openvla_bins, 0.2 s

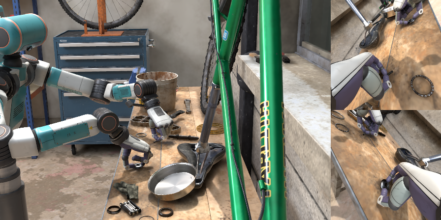R -91 196 1426, 3 95 30, 91 -16 39, 6, tips 17 28 104, 18 66 105, 7 32 74, -8 28 69, -17 31 60. L -24 125 1647, 2 95 30, -61 -23 76, 0, tips 18 -39 103, 20 -52 103, 7 -32 75, -8 -29 68, -17 -31 60. Camera 607, -2 -96 -29

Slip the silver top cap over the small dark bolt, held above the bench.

127 115 123 132 127 129 0 129 129 127 129 127 127 128 128 128 128 128 127 127 128 127 127 114 122 129 128 126 0 128 128 128 128 128 128 128 128 128 128 128 128 128 128 128
